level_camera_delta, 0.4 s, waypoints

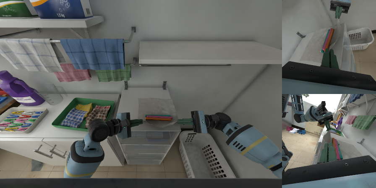R 212 456 271, -100 5 2, -1 -54 84, 2. L -5 450 267, 78 45 43, 8 62 -78, 2. Base. Head 0 43. Camera 1397, 0 68 73, 100 0 0

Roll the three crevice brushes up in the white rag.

R500494514473501501498 L500495514483494493498 B500500500 E499500
